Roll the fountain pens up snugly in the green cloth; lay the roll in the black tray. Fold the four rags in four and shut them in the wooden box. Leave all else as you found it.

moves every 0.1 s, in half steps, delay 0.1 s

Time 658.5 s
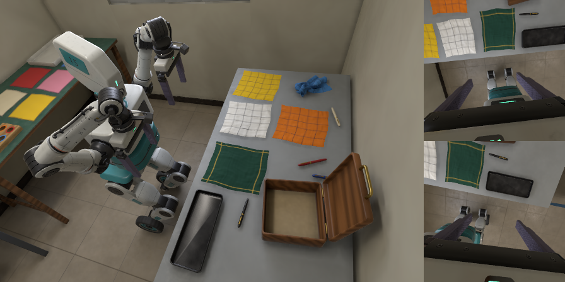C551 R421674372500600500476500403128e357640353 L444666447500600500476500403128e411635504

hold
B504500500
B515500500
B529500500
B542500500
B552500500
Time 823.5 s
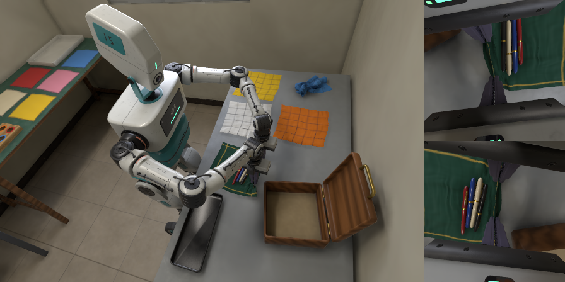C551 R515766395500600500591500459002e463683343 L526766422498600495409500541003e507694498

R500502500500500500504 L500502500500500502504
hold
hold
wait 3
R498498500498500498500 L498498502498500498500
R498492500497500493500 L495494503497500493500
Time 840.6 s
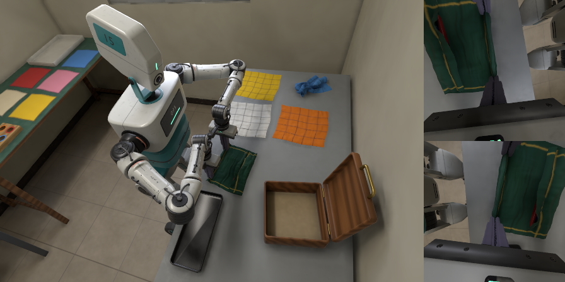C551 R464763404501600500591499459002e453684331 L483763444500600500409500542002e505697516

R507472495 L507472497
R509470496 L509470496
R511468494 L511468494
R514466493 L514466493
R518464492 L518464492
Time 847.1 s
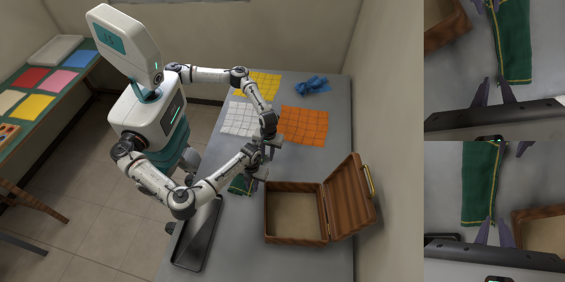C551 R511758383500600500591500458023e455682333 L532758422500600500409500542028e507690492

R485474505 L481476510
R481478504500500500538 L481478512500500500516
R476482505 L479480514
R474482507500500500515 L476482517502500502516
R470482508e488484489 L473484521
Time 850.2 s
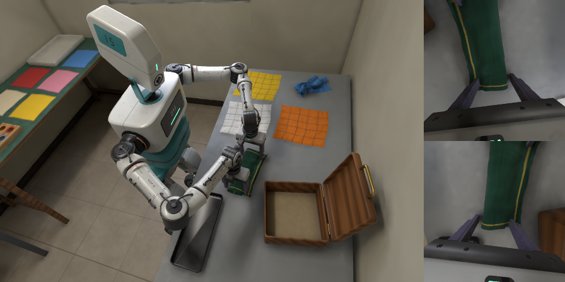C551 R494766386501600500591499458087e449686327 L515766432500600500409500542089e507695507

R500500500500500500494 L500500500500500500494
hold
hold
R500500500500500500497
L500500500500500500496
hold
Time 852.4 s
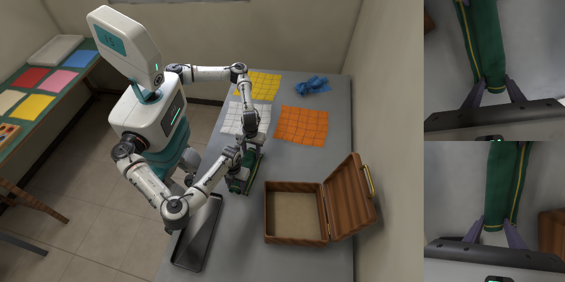C551 R494766387501600500591499458051e450686327 L515766432500600500409500542052e507695506

hold
hold
R500500500500500500494 L500500500500500500494
hold
R500500500500500500497 L500500498500500500497
hold
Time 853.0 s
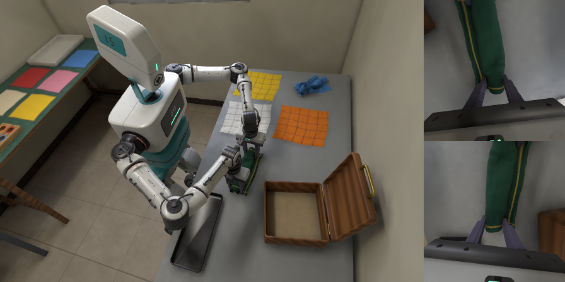C551 R494766387501600500591499458042e450686327 L515766432500600500409500542043e507695506

L500500500
hold
R500500500500500500494 L500500500500500500494
hold
R500500502500500500497 L500500500500500500497
hold
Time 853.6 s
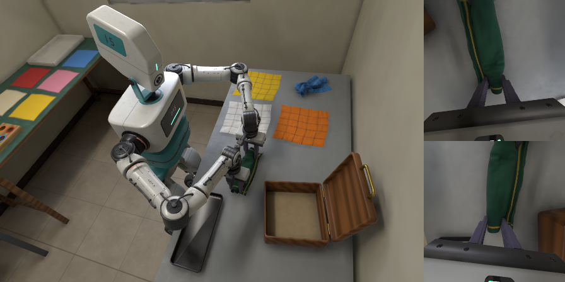C551 R494766387501600500591499458036e450686327 L515766431500600500409500542037e507696506

hold
hold
R500500500502500500494 L500500500500500500494
hold
R502502500500500500500 L498500500500500500497
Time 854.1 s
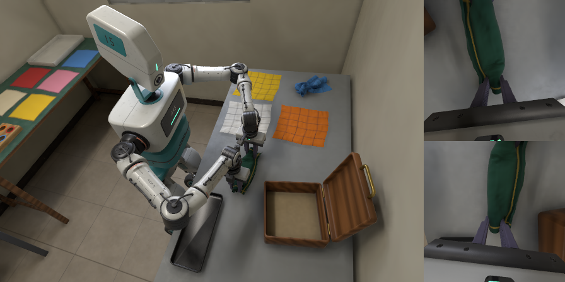C551 R494766387501600500591500458027e449686327 L515766431500600500409500542028e507695506

hold
R500500500 L500500500
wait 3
L500500500500500500503
hold
hold
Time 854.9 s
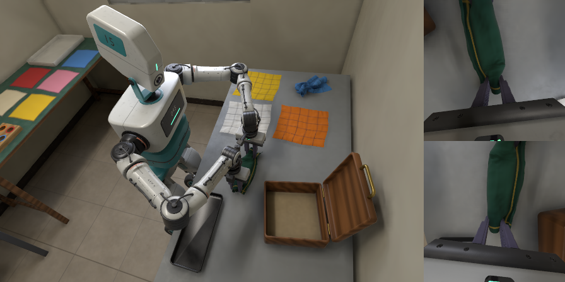C551 R494766387501600500591499458027e450686327 L515766431500600500409500542025e507696506

hold
hold
L500500500500500500497
hold
L500500500500500500509
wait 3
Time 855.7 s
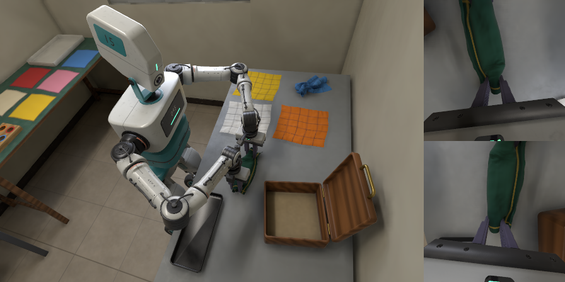C551 R494766387501600500591499458027e450686327 L515766431500600500409500542025e507696506

hold
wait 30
R500500500500500500494 L500500500500500500494
hold
hold
R500500500500500500497
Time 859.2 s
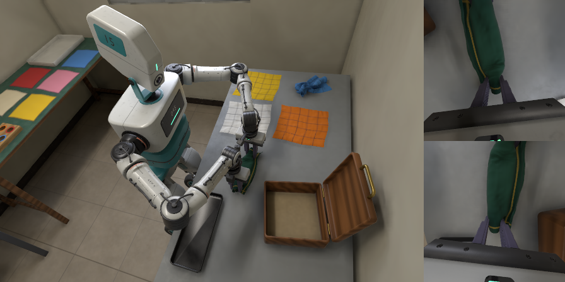C551 R494766387501600500591499458021e450686327 L515766431500600500409500542027e507696506

L500500500500500500497
hold
hold
hold
R500500500500500500494 L500500500500500500494
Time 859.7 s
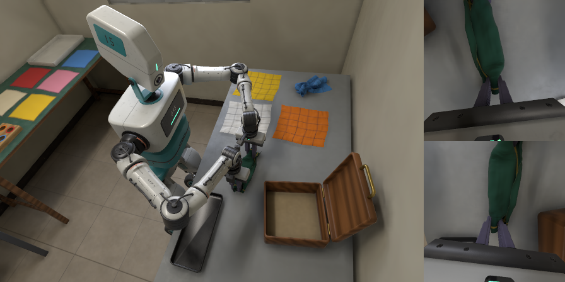C551 R494766387501600500591499458018e450686327 L515766431500600500409500542018e507696506

hold
R500500500500500502497 L500502500500500500497
hold
hold
L500500500
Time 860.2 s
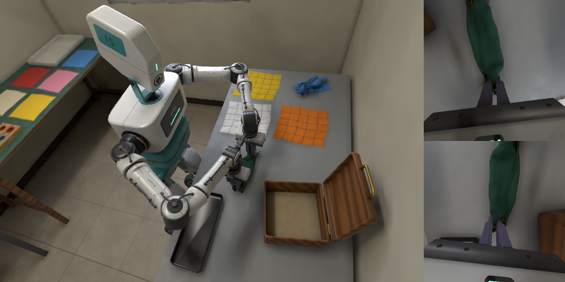C551 R494766387500600500591500458010e450686327 L515766431500600500409501542010e507696506

R500500500500500500497 L500500500502500500497
hold
R500502498500500500497 L500502500500500500500
hold
L502502500500500500497
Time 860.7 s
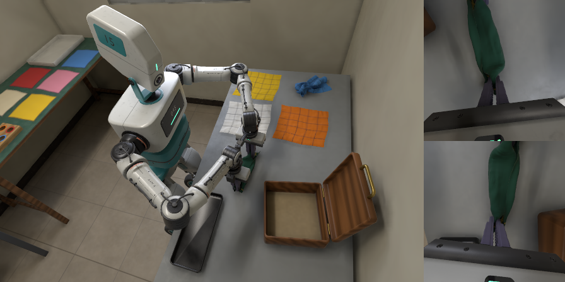C551 R494766387500600500591500458005e450686327 L514766431500600500409500542008e507695506

hold
R500500500 L500500500
R500500500500500500504
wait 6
R500496500 L500496500
R500490500 L500492500
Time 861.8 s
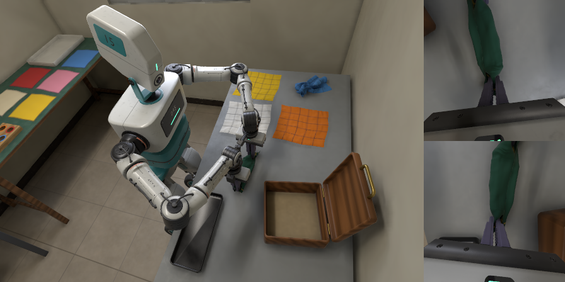C551 R494766387500600500591500458006e450686327 L515766431500600500409500542007e507696506

R500484502 L500484500
R500480502e502482500 L498478500
R502474502 L498474500
R502470500 L500470498e502482498
R500468500 L500470498e502478498
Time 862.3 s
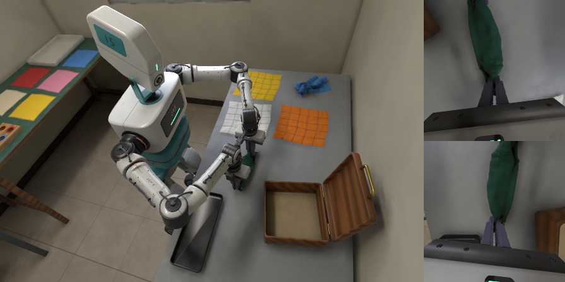C551 R494761387500600500591500458006e450683327 L514761431500600500409500542007e507694506

R500468498500498500500 L498470498500498500500
R499470496 L496470499
R499472494500496500500 L495470497500496500500
R500470490500494500500 L491470494500494500500
R500470490500494500500 L489470494500494500500
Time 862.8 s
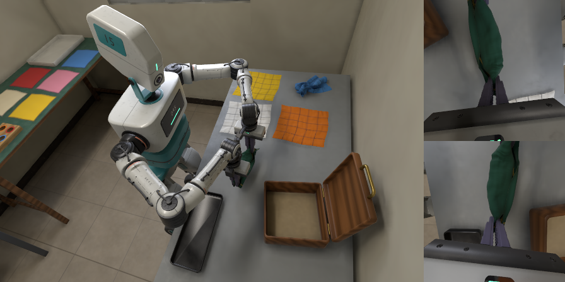C551 R494753386500600500592500460006e449679326 L514753430500600500408500540007e508689505

R501470488500492500500 L489470494500494500500
R501472486498492500500 L488472491500492502500
R501476488500492500500 L488476491500492500500
R500480490500492500500 L489480494500492500500
R500484490 L491484494
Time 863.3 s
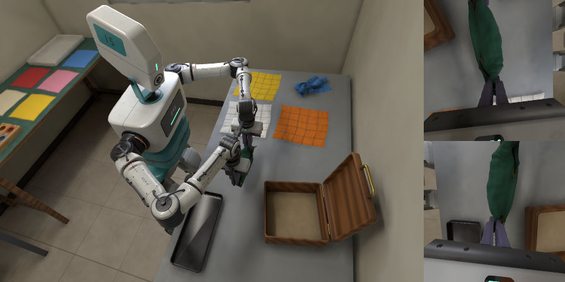C551 R494745383500600500594500467006e447676325 L511745428500600500406500534007e508685503

R501488494500496500500 L495488497500496500500
L498494498
hold
R500500500
hold
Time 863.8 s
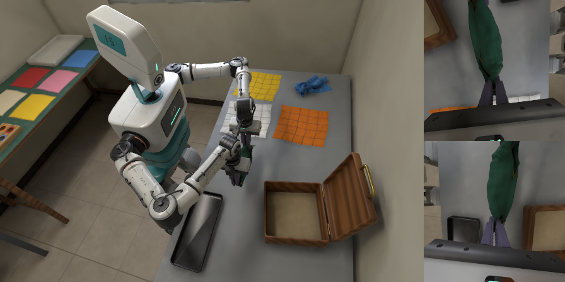C551 R495743382501600500595500470006e446675324 L509743427500600500405500531007e508684502

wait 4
B500500499
B500500498
B500500497
B500500497
B500500497
B500500496
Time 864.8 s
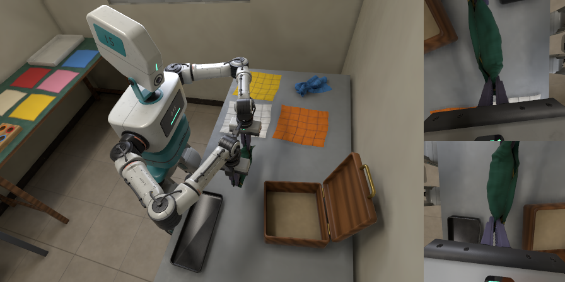C551 R494743381501600500595500469006e445675324 L509743427500600500405500532007e509684501

B500500495
B500500494
B500500494
B500500494
B500500493
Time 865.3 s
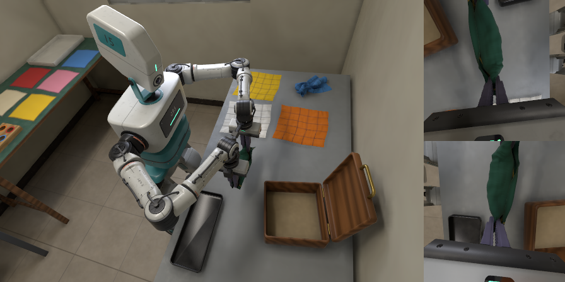C551 R493743379501600500594500467006e442675323 L509743424500600500406500534007e510684499

B500500492
B500500492
B500500492
B500500492
B500500492
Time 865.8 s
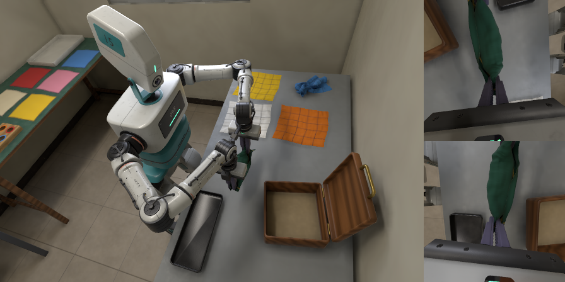C551 R491743377501600500593500464006e439675322 L508743421500600500407500536007e511684496

B500500492
B500500491
B500500491
B500500491
B500500491
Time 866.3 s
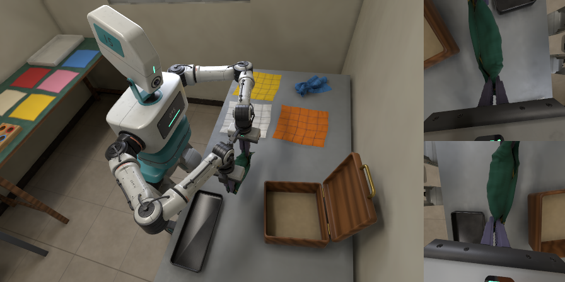C551 R488743374501600500592500461006e435675321 L507743418500600500408500539007e513684492

B500500492
B500500492
B500500492
B500500492
B500500492
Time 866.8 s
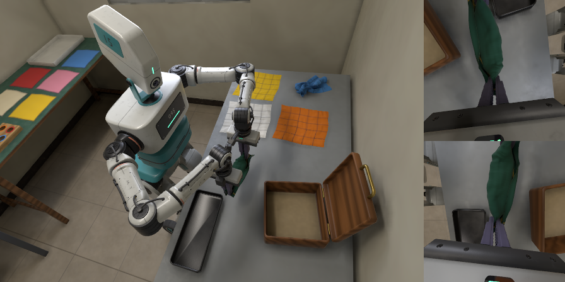C551 R486743371501600500591500458006e431675320 L506743414500600500409500542007e514684489

B500500493
B500500494
B500500494
B500500494
B500500495
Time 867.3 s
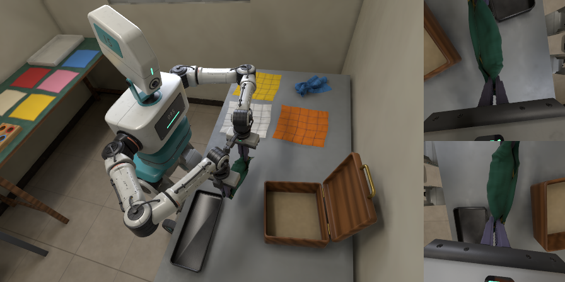C551 R484743369501600500590500456006e427675319 L506743412500600500410500544007e515684486

B500500495
B500500496
B500500497
B500500497
hold
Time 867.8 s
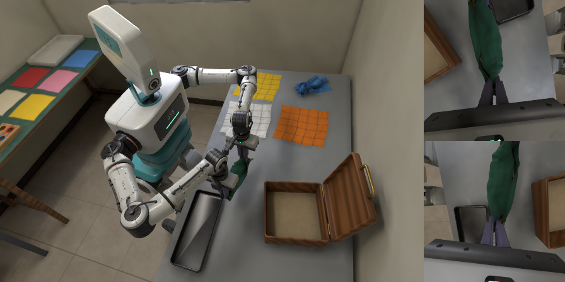C551 R483743367501600500589500454006e425675318 L505743410500600500411500546007e516684484

hold
B500500499
hold
hold
B500500499
B500500498
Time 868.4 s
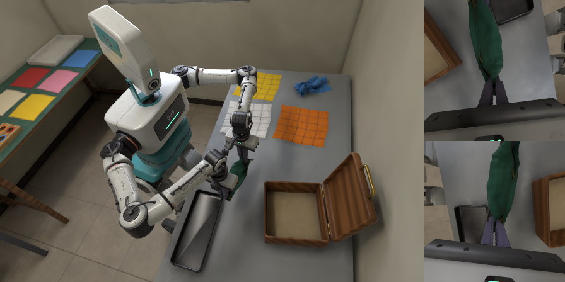C551 R482743367501600500589500454006e424675318 L505743409500600500411500546007e516684483

B500500497
B500500496
B500500496
B500500495
B500500495
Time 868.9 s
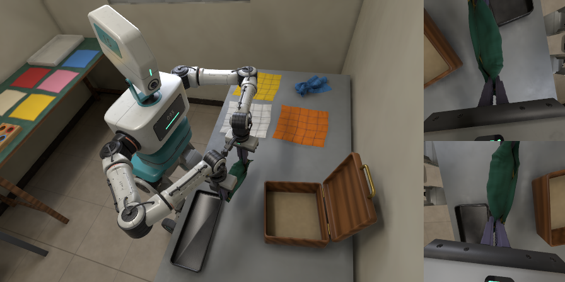C551 R481743366501600500588500453006e423675318 L504743408500600500412500548007e517684482

B500500494
B500500494
B500500493
B500500492
B500500492
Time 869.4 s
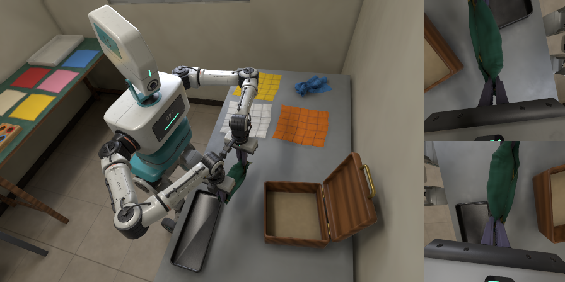C551 R480743364501600500587500451006e420675318 L503743406500600500413500550007e517684479

B500500492
B500500492
B500500492
B500500492
B500500491
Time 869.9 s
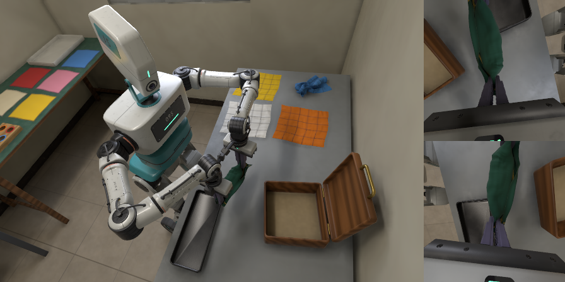C551 R477743362501600500586500448006e416675317 L502743403500600500415500552007e518684476

B500500491
B500500491
B500500491
B500500492
B500500492
